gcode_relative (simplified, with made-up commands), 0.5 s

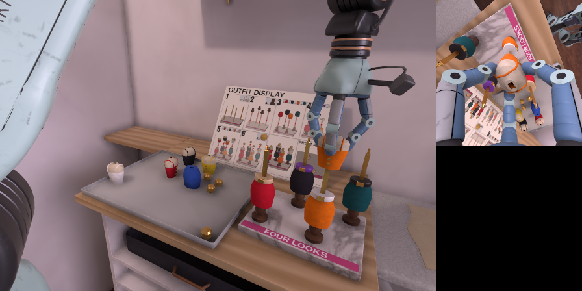R 308 -403 233, -2 -1 -100, -12 99 -1, 36, tips 0 -27 146, 24 13 146, -20 12 146. Base. Camera -143 -244 385, 93 11 -36, 13 -99 3

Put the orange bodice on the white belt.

G91 G1 X0.5 Y0.3 Z-49.1 A0.0 B0.0 C0.0 S20.6
M100 (thumb) 1.0 -0.7 0.0
M100 (index) -1.6 0.0 -0.9
M100 (middle) -1.0 0.3 0.5
